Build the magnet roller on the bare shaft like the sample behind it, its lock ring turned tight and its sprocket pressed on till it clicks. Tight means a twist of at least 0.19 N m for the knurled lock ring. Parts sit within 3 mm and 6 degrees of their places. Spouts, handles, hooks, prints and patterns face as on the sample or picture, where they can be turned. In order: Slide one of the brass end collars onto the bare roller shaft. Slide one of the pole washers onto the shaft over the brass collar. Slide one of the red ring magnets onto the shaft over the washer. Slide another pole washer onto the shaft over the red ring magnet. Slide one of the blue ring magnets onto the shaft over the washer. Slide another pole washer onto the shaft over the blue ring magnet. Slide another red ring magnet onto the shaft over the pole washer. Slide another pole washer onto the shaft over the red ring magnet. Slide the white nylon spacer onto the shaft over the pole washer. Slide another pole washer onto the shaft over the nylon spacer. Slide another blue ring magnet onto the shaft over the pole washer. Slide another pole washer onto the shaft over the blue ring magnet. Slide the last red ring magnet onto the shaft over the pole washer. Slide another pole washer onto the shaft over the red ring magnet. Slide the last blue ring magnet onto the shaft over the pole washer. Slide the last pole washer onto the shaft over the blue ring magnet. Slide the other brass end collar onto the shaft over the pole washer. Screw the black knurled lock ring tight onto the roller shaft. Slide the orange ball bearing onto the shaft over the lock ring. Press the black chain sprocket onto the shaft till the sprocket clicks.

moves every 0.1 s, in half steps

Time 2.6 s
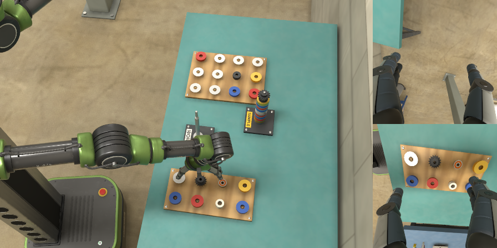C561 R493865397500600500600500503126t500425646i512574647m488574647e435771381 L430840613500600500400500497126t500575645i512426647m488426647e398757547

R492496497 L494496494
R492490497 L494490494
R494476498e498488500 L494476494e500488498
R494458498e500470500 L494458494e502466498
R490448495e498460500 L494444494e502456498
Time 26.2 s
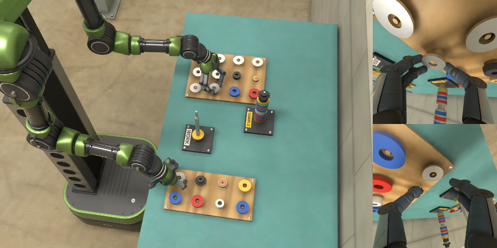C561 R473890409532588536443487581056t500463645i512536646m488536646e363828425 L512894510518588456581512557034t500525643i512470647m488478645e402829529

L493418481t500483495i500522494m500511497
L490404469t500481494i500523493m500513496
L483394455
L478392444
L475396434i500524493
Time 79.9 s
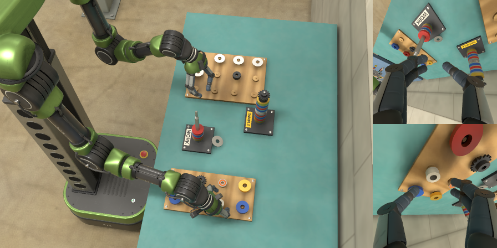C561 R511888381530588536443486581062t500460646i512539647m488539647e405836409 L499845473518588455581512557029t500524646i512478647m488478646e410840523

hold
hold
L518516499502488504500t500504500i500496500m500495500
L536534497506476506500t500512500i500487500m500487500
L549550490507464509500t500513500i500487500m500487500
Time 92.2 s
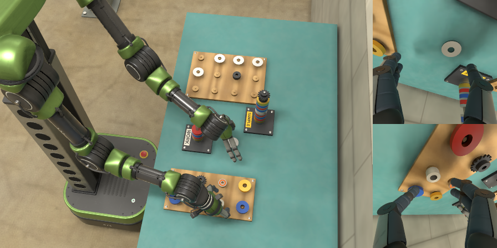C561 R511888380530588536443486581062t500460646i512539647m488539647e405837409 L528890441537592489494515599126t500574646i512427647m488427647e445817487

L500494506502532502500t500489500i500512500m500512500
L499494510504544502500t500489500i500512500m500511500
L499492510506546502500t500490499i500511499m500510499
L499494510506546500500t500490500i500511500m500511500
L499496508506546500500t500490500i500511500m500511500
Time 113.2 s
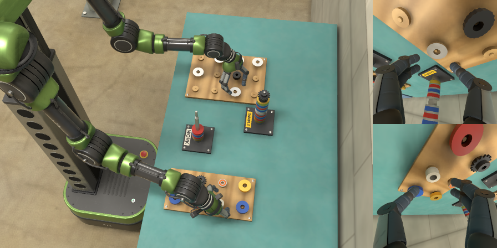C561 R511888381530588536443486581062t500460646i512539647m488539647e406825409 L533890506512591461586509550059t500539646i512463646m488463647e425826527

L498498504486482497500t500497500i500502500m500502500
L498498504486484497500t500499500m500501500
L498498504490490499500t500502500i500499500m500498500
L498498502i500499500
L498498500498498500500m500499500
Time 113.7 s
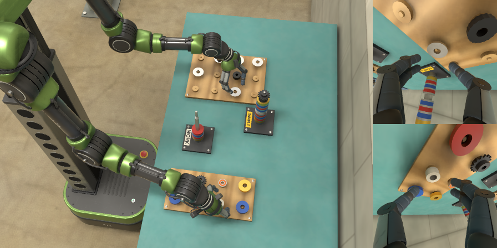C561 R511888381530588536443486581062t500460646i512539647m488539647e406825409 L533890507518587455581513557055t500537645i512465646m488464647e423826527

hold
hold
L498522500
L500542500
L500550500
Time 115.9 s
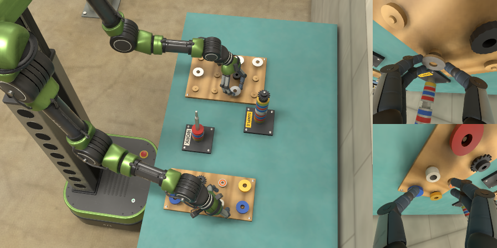C561 R511888381530588536443486581062t500460646i512539647m488539647e406825409 L533895506518587455581513557036t500526644i512470647m488476646e424826527

L483412481i500523493m500515495
L472398468
L463388455
L454390444
L447396436
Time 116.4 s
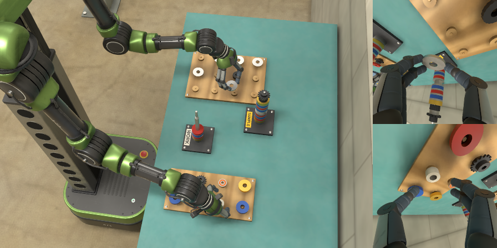C561 R511888381530588536443486581062t500460646i512539647m488539647e406825409 L528873499519587455581512558036t500526644i512470647m488477646e417828526

L441402429
L438408425
L436414421
L432422416
L431428412
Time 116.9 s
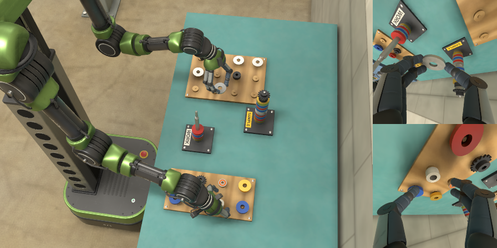C561 R511888381530588536443486581062t500460646i512539647m488539647e406825409 L516855484519588455581512558036t500526644i512470647m488477646e412828525

L427436408t500481494m500516494
L423446406
L423458408
L427470412
L440484425
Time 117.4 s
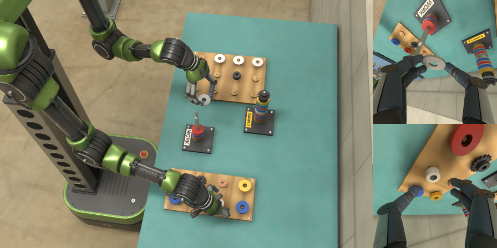C561 R511888381530588536443486581062t500460646i512539647m488539647e406825409 L500843464519588455581512558036t500526644i512470647m488477646e410828522

L452494442
L471500466
L485500485
hold
hold
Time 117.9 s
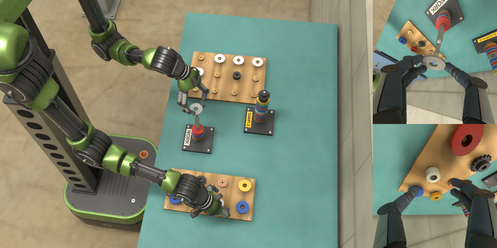C561 R511888380530588536443486581062t500460646i512539647m488539647e406825409 L493842454518587455581513558036t500526644i512470647m488477646e409828520

hold
Rt500505500i500495500m500495500 L498512506496500502500
L499528508492500505500
Rt500505500i500495500m500495500 L499542508
Rt500505500i500495500m500495500 L500548506
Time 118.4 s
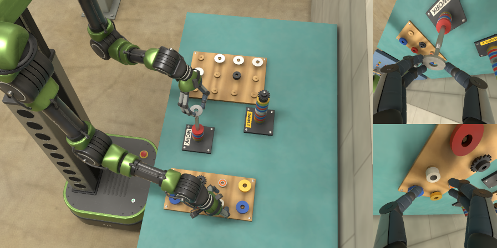C561 R511888380530588536443486581052t500465646i512534647m488534647e406825409 L493847454516586452581517557036t500526644i512470647m488477646e408829522

Rt500505500i500495500m500495500 L498552504
Rt500504499i500497499m500497499 L498558502
Rt500511497i500491498m500491498 L498562502t500487497i500519495m500512495
Rt500504499i500497499m500497499 L498564502t500488498i500518496m500511496
Rt500510498i500492499m500493499 L498574502
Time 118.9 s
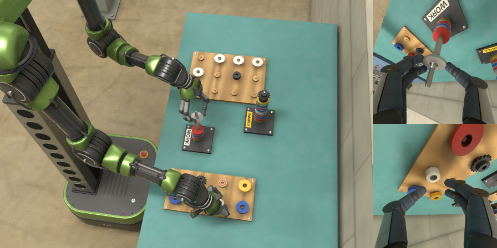C561 R511888380530588536443486581036t500474644i512527645m488527645e406825409 L493861454516586452581517557036t500528645i512471647m488477646e405829525

Rt500495501i500503501m500503501 L498586502i500516496m500510496
Ri500503501 L498586504t500485496i500517495m500511496
R500502502t500493502 L498576504t500482495i500519495m500512496
R498520502 L498558502t500480494i500521494m500514495
R498538502 L498542502t500479493m500515494
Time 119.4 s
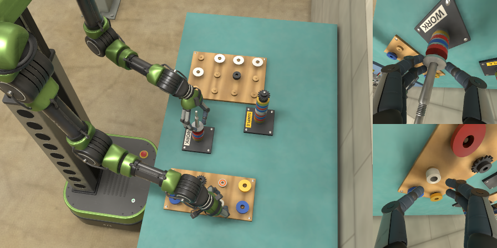C561 R511890381530588536443486581043t500469646i512529646m488529646e406825409 L493877454516586452581517557036t500528645i512471647m488477646e403829526

R496546502 L498528502
R498540502 L498518502t500485496i500517495m500511496
R498524502 L498510502t500487497i500516496m500510497
R498510502 Lm500510496
hold
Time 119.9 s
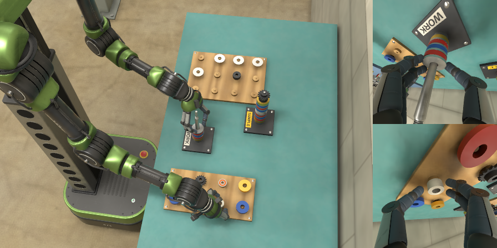C561 R511897381530588537443486581043t500469646i512529646m488529646e407825408 L493880454516586452581517557036t500528645i512471647m488477646e403829526

Lt500484496i500518495m500512496
Lt500481494i500520494m500514495
Rt500505500i500496500m500496500 Lt500485496i500516496m500511496
Rt500512500i500488500m500489500 Lt500495499i500505499m500504499
Rt500512500m500489500 L498502504t500501500i500499500m500499500
Rt500503499i500499500m500499500 Lt500503500i500498500m500498500
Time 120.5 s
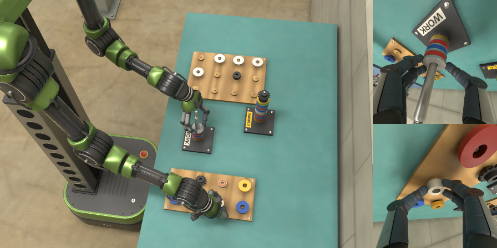C561 R511897381530588536443486581026t500478646i512521647m488521647e407825408 L493881455516586452581516557038t500529645i512470647m488477646e402829526

Rt500509496i500494498m500494498 L493500508t500504500i500497500m500496500
Rt500518492i500487495m500488496 L484498523t500504500i500496500m500495500
Rt500522490i500481493m500482494 L472498546t500509501i500491500m500487501
Rt500517493i500483494m500485495 L468500578i500493500m500488501
R498496502t500512497i500486496m500489497 L470502604500498498500t500507500
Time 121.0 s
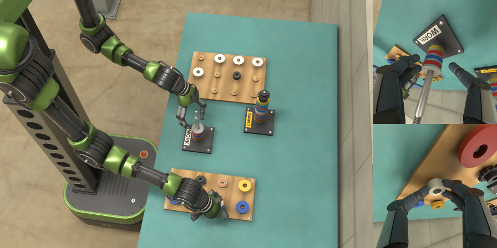C561 R511897381530588537443486581022t500482643i512521646m488520646e407825408 L488881464516586452581517557057t500538646i512462647m488465647e397829531

R498486502 L480506623m500495500
R498472504t500512496 L490508630502496498500
R498454506t500513495i500487496 L500508632
R497440512 L506510631504494498500
R494420524 L512512631
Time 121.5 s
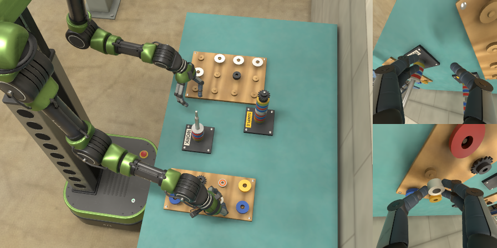C561 R511889382530588536443486581022t500481644i512521646m488520646e406825409 L487883492518587453579515559062t500540645i512461647m488461646e382828535

R489406539 L516512632504494498500
R484396555 L518514632502494498500
R481396569t500515494i500485495m500488496 L518516632502494498500
R478402579t500517493i500484494m500486495 L520518630504494498500
R477408586t500520492i500482493m500484494 L520520626
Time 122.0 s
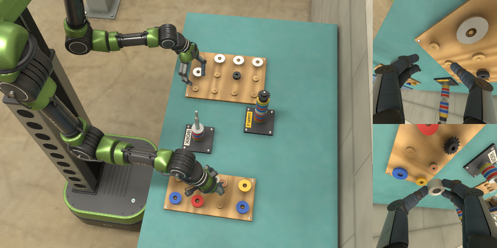C561 R507867395530588536443487581022t500481644i512521646m488520646e399827414 L492887520521587455577514562062t500540645i512461647m488461646e380827528

R477414592t500519492 L520520610504496498500
R474420598 L515518587
R474426602 L508512555502498498500
R472430604 L502504526502498498500
R470438608
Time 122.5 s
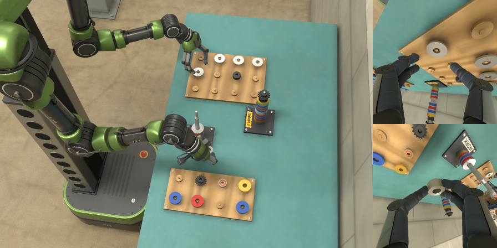C561 R502850417530588536443487581021t500481644i512520646m488519646e395828419 L495890535522587457576512564062t500540645i512461647m488461646e386828525

R469442610 L498498500
R469450614
R469458614
R469470612
R472480606
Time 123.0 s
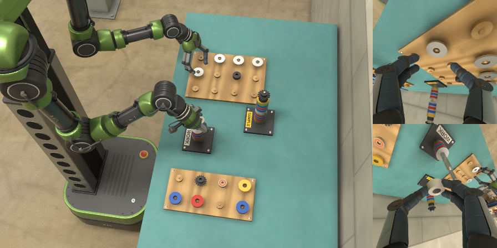C561 R496842439530588536443487581021t500481644i512520646m488519646e393829422 L495890535522588457576512564062t500540645i512461647m488461646e386828525

R475490588t500516494i500484494m500487495
R481496569t500512496i500487496m500490497
R487500541
hold
Ri500487495
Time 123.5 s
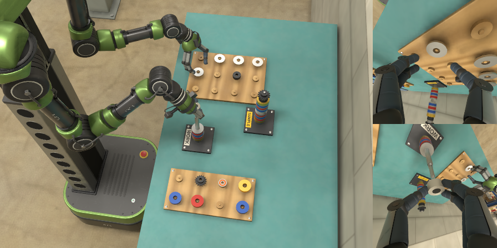C561 R493841453530588536443486581022t500481644i512520646m488519646e393828424 L495890535522588457576512564062t500540645i512461647m488461646e386828525

hold
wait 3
R496500498
hold
hold
hold
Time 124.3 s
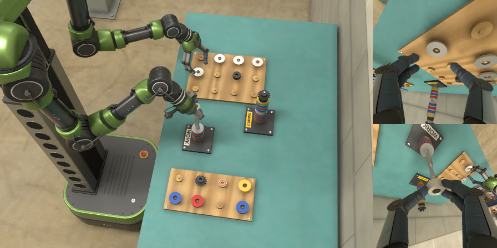C561 R492841453530588536443486581022t500481645i512520646m488519646e392829424 L495890535522588457576512564062t500540645i512461647m488461646e386828525

R500512500500500502500 Lt500497500i500503500m500503500
R500526500498500506500 Lt500494500i500505500m500505500
R500540500 Lt500497500i500503500m500502500
R500544500 Lt500492499i500506499m500506499
R498552500 Lt500501500i500499500m500499500
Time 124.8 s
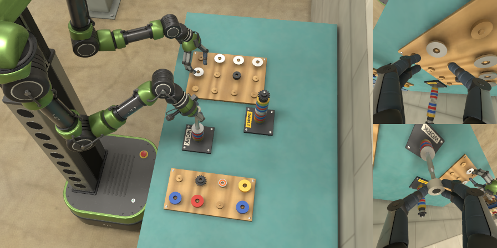C561 R493847453527589535443485581022t500481645i512520646m488519646e392829424 L495890535522588457576512564053t500535645i512465647m488465646e386828525

R496556500 Li500499500m500499500
R496560500
R498564498
R498572498502500498500
R498582498502502496500
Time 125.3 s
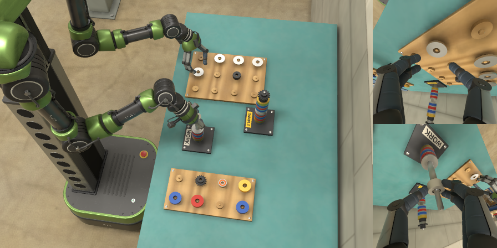C561 R493860453527589536443485581022t500481644i512520646m488519646e388829422 L495890535522588457576512564055t500537645i512464647m488464646e386828525

R496580500
R496572500 L498502500
R498556500 L498522500
R498542500 L498542500
R498528500 L498548498
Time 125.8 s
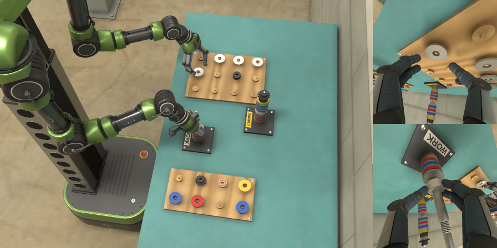C561 R493875453529589536443485581022t500481645i512520646m488519646e384829421 L495893535522588457576512564056t500537645i512464647m488464646e386828526

R498518500 L498542498
R498510500 L498526500
hold
Rt500514495i500485494m500487495
Rt500516494i500483494m500486495
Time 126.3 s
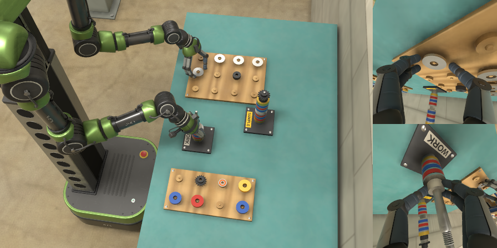C561 R493877453529589536443486581022t500481644i512521646m488519646e384829421 L494898535523587457576512564055t500537645i512464647m488464646e387828526

Rt500518493i500481493m500484494
Rt500514495i500486495m500488496 Lt500496500i500504500m500504500
R496504500t500505499i500495499m500496499 Lt500488500i500512500m500512500
R496504498t500499500i500501500m500501500
R494504498t500497500i500502500m500502500 Lt500498500i500502500m500502500
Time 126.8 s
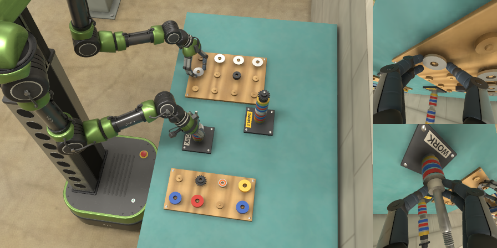C561 R493877453529589536443486581023t500481644i512522646m488521646e384829421 L494899535523588457576512564041t500530645i512470647m488472646e387828526

R490504495t500496500i500503500m500503500 Lt500493498i500506498m500503499
R475504482t500495501i500503500m500504500 Lt500484495i500514496m500509497
R455504464t500484501i500512500m500513500 Lt500479492i500519494m500515495
R437508437500500500500t500480501m500514500 Lt500481493m500512496
R433506413t500487501m500512500 L498494498t500479493i500523494m500515496
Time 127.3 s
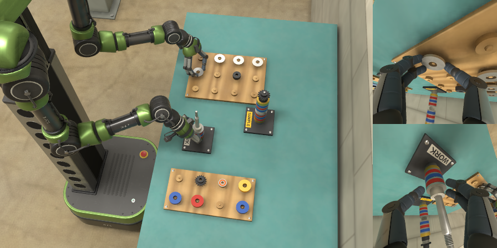C561 R487878448529589536443486581047t500468645i512531646m488532646e377829419 L495899535522588457576512564036t500526644i512469647m488476645e387829526

R436512391500500498500t500495500m500505500 L498484498t500481494i500524493
R445514379500500496500i500502500m500501500 L498470496
R456518374498500496500t500501500 L499452492t500482494i500525493m500511496
R462520373498500496500 L499436486
R466522371498500496500 L498416472500502500500t500484496i500523494m500509497
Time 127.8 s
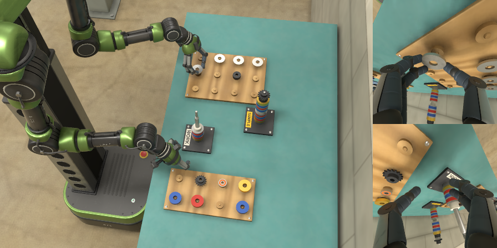C561 R476882422531588536443487581056t500463645i512535646m488537646e362828421 L495892534523588457576512564033t500524643i512470647m488480645e386828526

R468524371498500496500 L498402454t500482494i500525493m500511496
R472526371498502494500 L497394436500504500500
R476530376 L496396421
R480528390496502496500 L495402411500504500500
R485524413 L495408403498504500500
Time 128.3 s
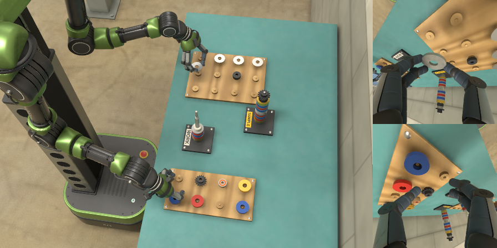C561 R471888395534587536443489581056t500463645i512536646m488537646e365828428 L494870520522588457577511563033t500525644i512470647m488480645e383828528

R488516445 L496414397498504500500
L496420393498504500500
L495428389498504500500
L495434385498504502500
L495440383500504502500
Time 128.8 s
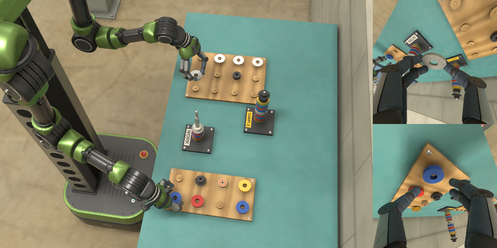C561 R469890388534587535443490581056t500463645i512536646m488537646e368828428 L494853496521588456579512561033t500525644i512470647m488480645e389829532

L495444379500504500500
L494450375498504500500
L494458375498504500500
L493470379498504500500
L493480385500504500500
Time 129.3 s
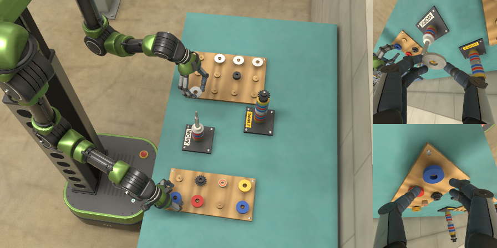C561 R469890388534587535443490581056t500463645i512536646m488537646e368828428 L493843469519588456580512559033t500525644i512470647m488480645e403829527

L493490403
L496496423
L497498456498502500500
L498498480
hold
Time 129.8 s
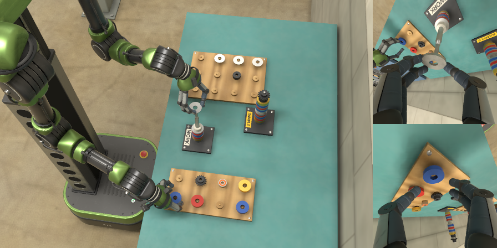C561 R469890388534587535443490581056t500463645i512536646m488537646e368828428 L493842454519588456581512558033t500525644i512470647m488480645e409828520

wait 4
R500498502
hold
hold
hold
L500512502500500504500
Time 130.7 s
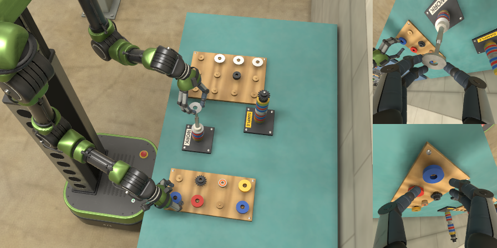C561 R469890388534587535443490581056t500463645i512536646m488537646e368828428 L493842454519588455581512557033t500525644i512470647m488480645e409828520

L502528500500500506500
L504542500t500482495i500525492m500511496
L502550500
L500556502
L498562502
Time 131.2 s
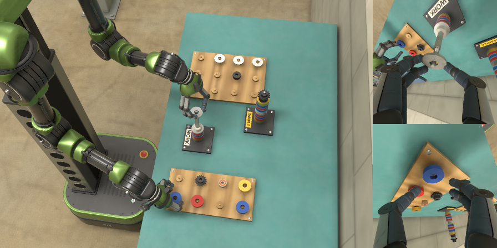C561 R470890388534587535443490581056t500463645i512536646m488537646e368828428 L493851454516588455581514557033t500525644i512470647m488480645e408829521

L496566502498500500500
L496568502
L498574502
R498502502 L498576504
R498522502 L498566504
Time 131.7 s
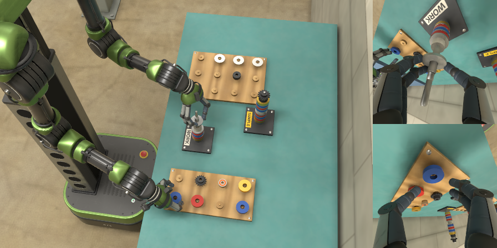C561 R469890388534587535443490581056t500463645i512536646m488537646e368828428 L493867454516588454581515557033t500525644i512471647m488480645e405829524

R498542502500498498500 L498550502
R498548502 L496534502
R498542502 L496522502
R498526502500500500500 L498512502
hold
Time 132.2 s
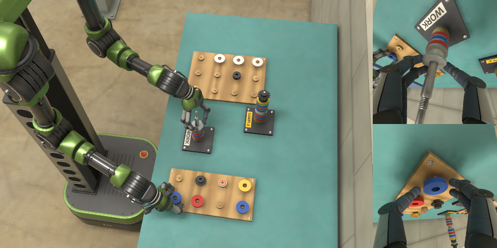C561 R469898388535587536442490581056t500463645i512536646m488537646e369828428 L493875453516588454581515557033t500525644i512471647m488480645e404829525

Lt500487497i500520494m500507497
Lt500489498i500519495m500506498
Lt500487497i500520494m500507497
Rt500504500i500496500m500496500 Lt500489497i500516496m500506498
Rt500512500i500488500m500488500 L498500504t500496499i500505499m500502499
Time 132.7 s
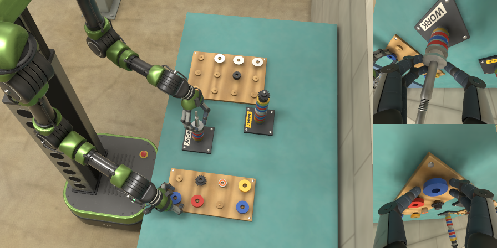C561 R469899388535587535442490581056t500463645i512536646m488536646e369828428 L493875454516588454581515557033t500526645i512471646m488480645e404829525

Lt500501500i500499500m500499500
Rt500501500i500499500m500499500 L496500506t500502500i500498500m500498500
Rt500505498i500496499m500497499 L493500508t500503500i500497500m500497500
Rt500514496i500489497m500491498 L482498525t500504500i500496500m500495500
Rt500523492i500482495m500483495 L471498544t500513500i500490500m500483501
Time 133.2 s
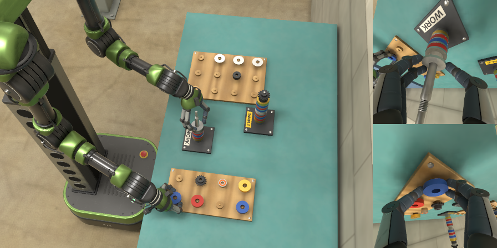C561 R469899388534587536442490581040t500472645i512529646m488528646e369828428 L492875455516588455581515557041t500529645i512467647m488476645e403829526

Ri500482495 L466502578t500514500i500493500m500481501
R498496502t500522493i500479494m500483495 L470506604500498498500t500509500i500496500m500486501
R500484502t500521493 L486510623500496498500t500503500m500495500
R500468504 L502510631500494498500t500499500
R502450506 L518514632500492500500
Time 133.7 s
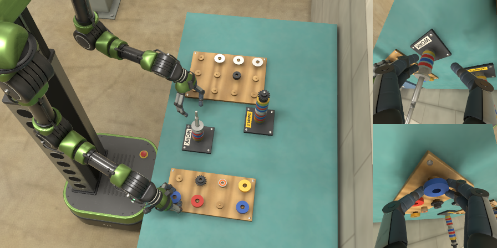C561 R469897388535587536442490581037t500474644i512529646m488527646e369828428 L488877477517587455580514558063t500541645i512461647m488460646e389829535

R503432512 L530516631500492500500m500501500
R508412527 L538516627502492498500
R515396541 L542518626502492498500
R520388558 L546518626502492498500
R523390570 L549518624502492498500
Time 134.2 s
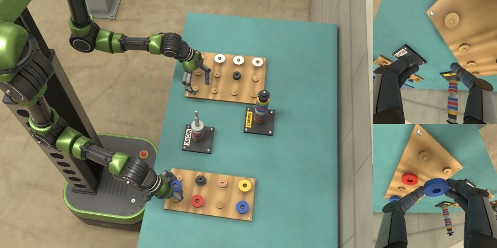C561 R472878395535587535442490581037t500474644i512529646m488527646e365828428 L496880505520587456576514563062t500540645i512461647m488461646e386828531

R526396582 L553518624502492498500
R531402589 L555520623502492498500
R533408595 L555522621502492498500
R534414599 L557522619502492498500
R536422605 L557522617502492498500
